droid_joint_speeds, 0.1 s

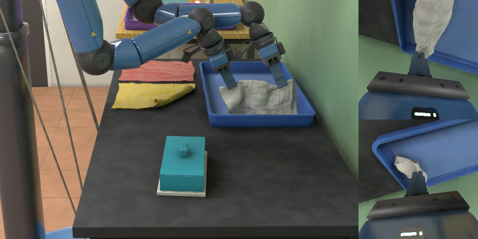R joints -27 8 99 -1 -79 27, 531 11 114, 43 19 -88, -5 98 19, 2. L joints -17 30 67 4 -69 17, 684 16 112, 42 -19 -89, 4 98 -19, 3. Torso joints 741. Base. Camera 330 -1644 673, 3 93 -38, 100 -3 1

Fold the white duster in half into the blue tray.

[-0.22, 0.08, -0.38, -0.11, 0.30, 0.23, 1.00, 0.18, -0.11, -0.09, 0.10, 0.19, -0.22, 0.94, 0.000, 0.000, 0.000, 0.00]
